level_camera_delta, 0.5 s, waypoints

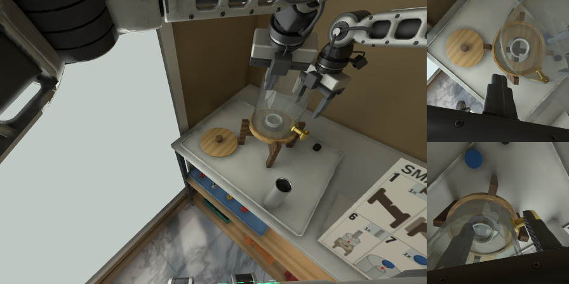R 286 349 418, -3 100 -2, 40 -1 -92, 71. L 135 242 373, 6 95 31, 98 0 -19, 0. Base. Head -3 52. Camera 1333, 0 78 62, 100 0 0

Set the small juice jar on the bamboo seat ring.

R496503498498500494499 L500500500500500500501 B500500500 E500499
